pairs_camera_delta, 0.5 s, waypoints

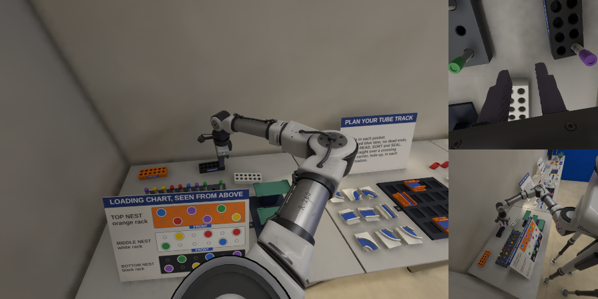R -15 57 743, -2 74 68, -18 -67 72, 28. Base. Camera 1465, 0 -74 -67

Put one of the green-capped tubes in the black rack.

position x=+0 y=+69 z=-55 rotation rx=-0.5 ry=-0.3 rz=-0.4 | base forward=+0 left=+0 turn_left=+0.0
